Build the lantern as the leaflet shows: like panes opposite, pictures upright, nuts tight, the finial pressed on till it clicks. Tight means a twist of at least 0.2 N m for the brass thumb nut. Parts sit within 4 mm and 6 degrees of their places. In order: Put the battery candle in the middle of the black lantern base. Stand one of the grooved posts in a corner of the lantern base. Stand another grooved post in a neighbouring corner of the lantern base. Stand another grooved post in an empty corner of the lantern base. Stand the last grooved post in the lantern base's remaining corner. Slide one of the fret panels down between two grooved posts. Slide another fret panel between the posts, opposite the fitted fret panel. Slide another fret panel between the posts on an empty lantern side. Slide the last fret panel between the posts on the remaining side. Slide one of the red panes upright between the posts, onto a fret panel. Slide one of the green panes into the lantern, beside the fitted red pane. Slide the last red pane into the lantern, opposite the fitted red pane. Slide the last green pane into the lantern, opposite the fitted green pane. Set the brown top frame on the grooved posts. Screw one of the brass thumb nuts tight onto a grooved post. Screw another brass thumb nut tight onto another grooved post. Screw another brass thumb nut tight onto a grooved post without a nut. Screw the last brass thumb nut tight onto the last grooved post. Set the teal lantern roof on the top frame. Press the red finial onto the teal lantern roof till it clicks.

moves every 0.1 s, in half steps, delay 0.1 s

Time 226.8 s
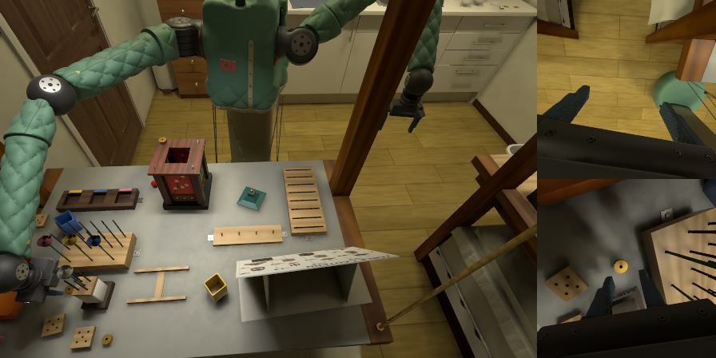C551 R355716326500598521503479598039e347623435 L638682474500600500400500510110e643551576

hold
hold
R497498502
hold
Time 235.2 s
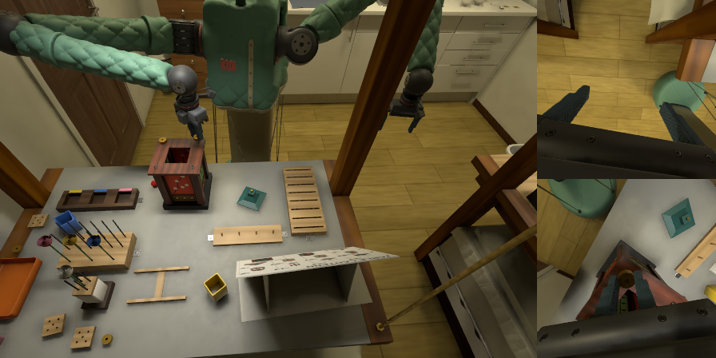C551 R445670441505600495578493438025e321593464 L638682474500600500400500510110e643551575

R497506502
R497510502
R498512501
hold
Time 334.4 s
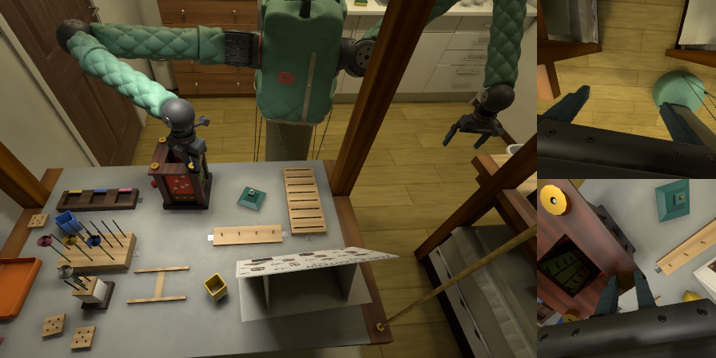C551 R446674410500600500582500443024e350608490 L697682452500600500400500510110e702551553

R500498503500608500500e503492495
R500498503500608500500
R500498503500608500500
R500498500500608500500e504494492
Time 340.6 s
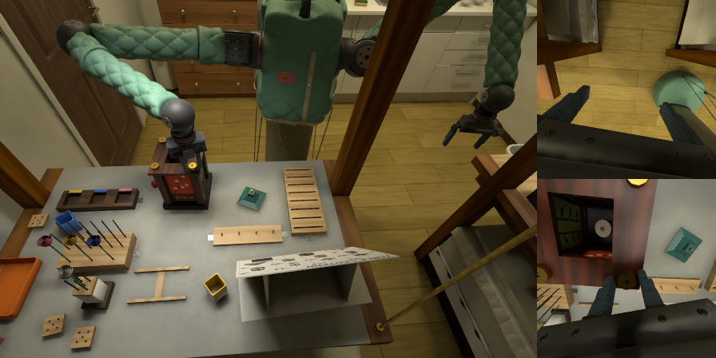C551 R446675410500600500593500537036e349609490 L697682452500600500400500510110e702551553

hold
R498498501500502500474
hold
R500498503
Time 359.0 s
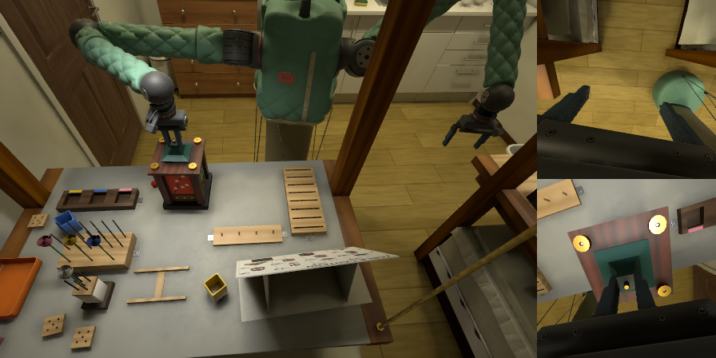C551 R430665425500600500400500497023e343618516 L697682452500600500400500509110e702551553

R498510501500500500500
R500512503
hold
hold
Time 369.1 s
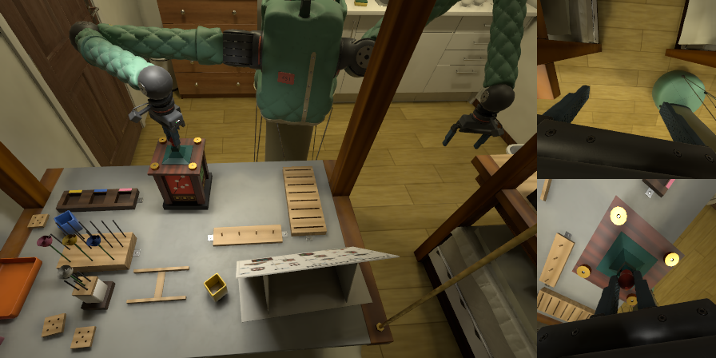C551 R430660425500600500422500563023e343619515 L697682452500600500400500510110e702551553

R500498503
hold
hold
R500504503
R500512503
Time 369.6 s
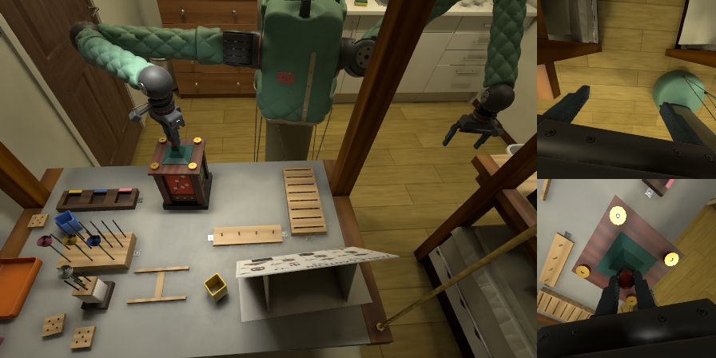C551 R430660425500600500422500563023e343619515 L697682452500600500400500510110e702551553

R500516503
R500516503
hold
hold
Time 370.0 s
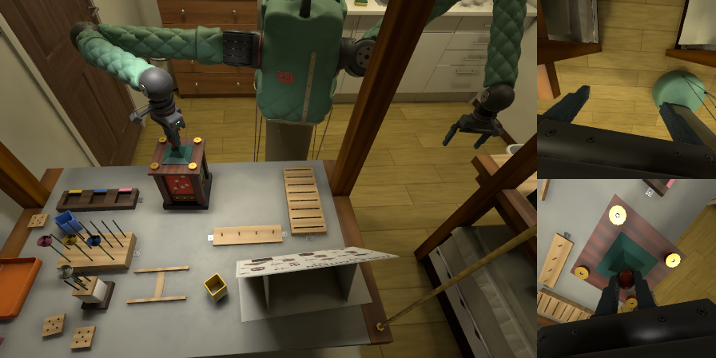C551 R430662425500600500422500563023e343620515 L697682453500600500400500510110e703551553

R500508503
R500502503
R500496503
R500490503
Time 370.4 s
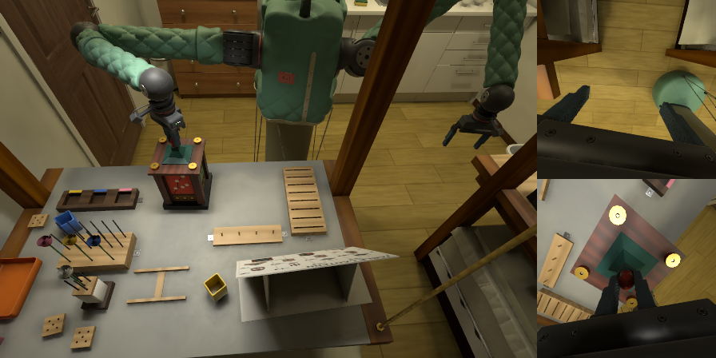C551 R430662425500600500422500563023e343620515 L697683452500600500400500510110e703551553

hold
hold
hold
hold
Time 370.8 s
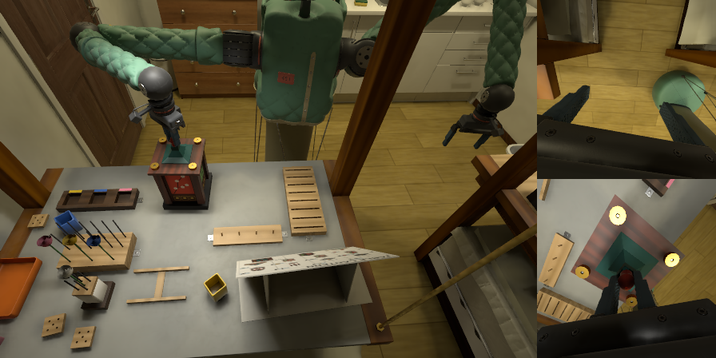C551 R430661425500600500422500563023e343620515 L697682452500600500400500509110e702551553

R500500503
R500506503
hold
hold
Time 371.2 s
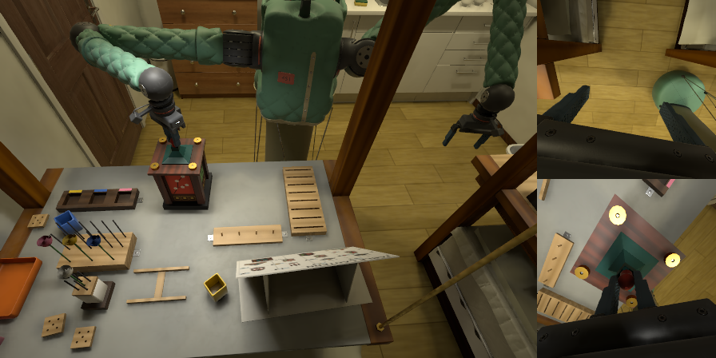C551 R430662425500600500422500563023e343620515 L697682452500600500400500510110e702551553

hold
hold
R500500503500500500521
hold
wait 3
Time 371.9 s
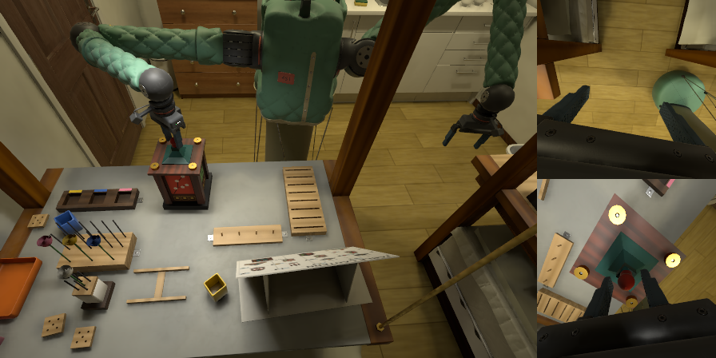C551 R430662425500600500422500563044e343620515 L697682452500600500400500510110e702551553

hold
R501474502
R504450502
R523430500
R547420501
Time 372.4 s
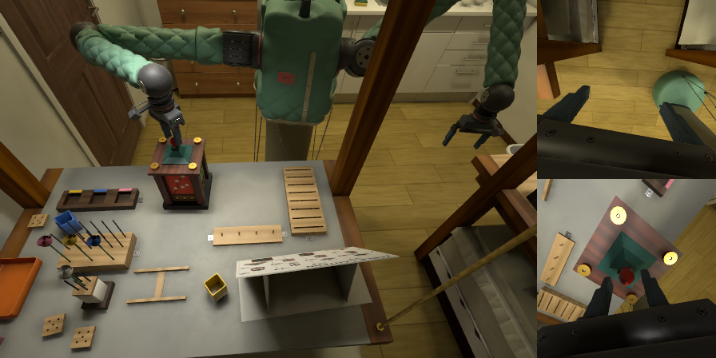C551 R431655425500600500422500563044e344618513 L696682452500600500400500510110e702551553

R573428498e517444428
R590442498e524434417
R600454497e530432410
R604460499e537434405
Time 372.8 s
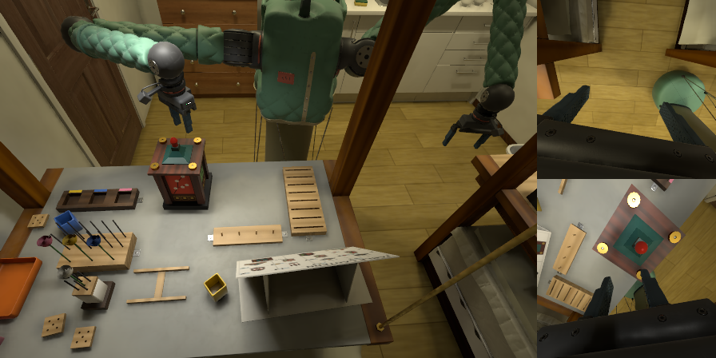C551 R446642425500600500422500563044e348605497 L697682452500600500400500509110e702551553

R601462499e541436406
R594466499e544438414
R580472501e540452428
R554480501e530468448
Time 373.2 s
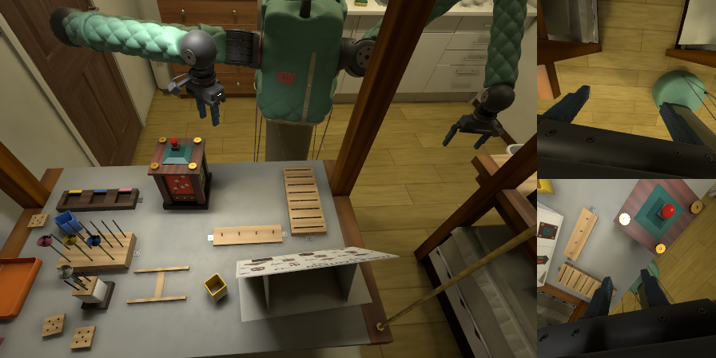C551 R468634424499600500422499563044e357592479 L697682452500600500400500510110e702551553

R524488501
R505494503
hold
hold
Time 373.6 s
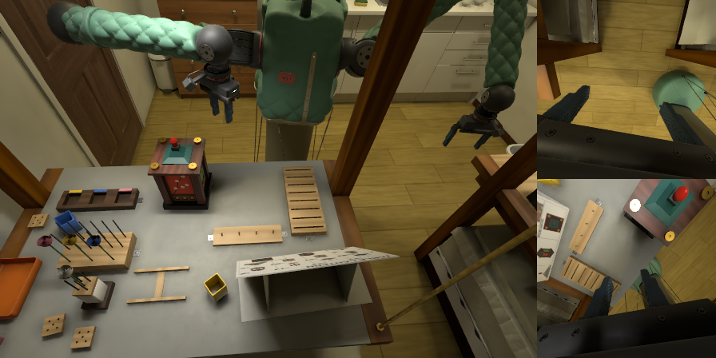C551 R473633424500600500422500563044e359590476 L697682452500600500400500510110e702551553

hold
hold
hold
hold
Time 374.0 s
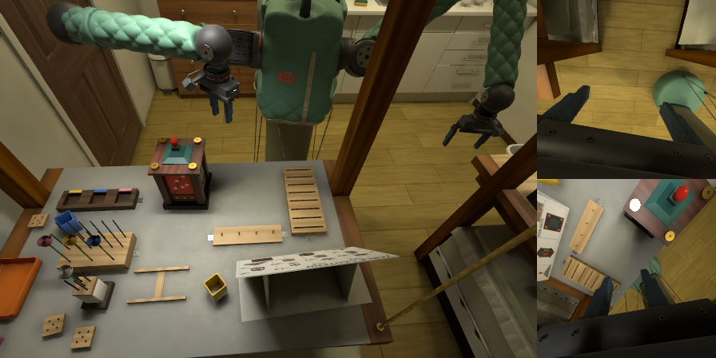C551 R473633424500600500422500563044e359590476 L697683452500600500400500509110e702551553

hold
hold
hold
hold
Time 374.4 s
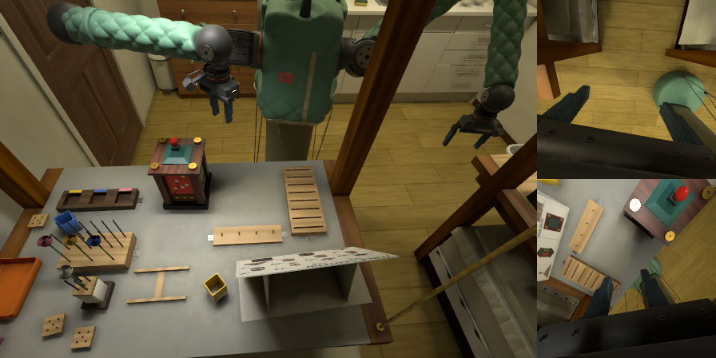C551 R473633424500600500422500563044e359590476 L697682452500600500400500509110e702551553

hold
hold
hold
hold
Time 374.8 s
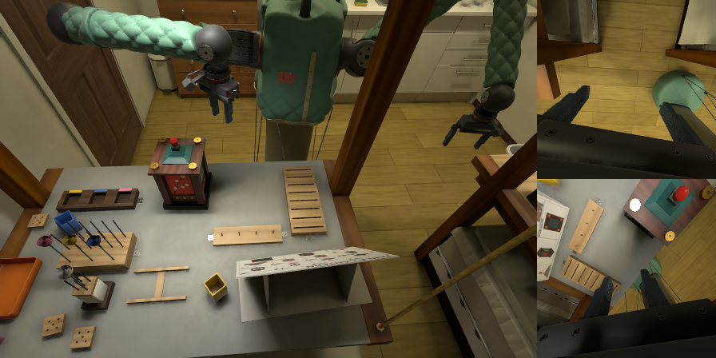C551 R473633424500600500422500563044e359590476 L697682452500600500400500510110e702551553

done
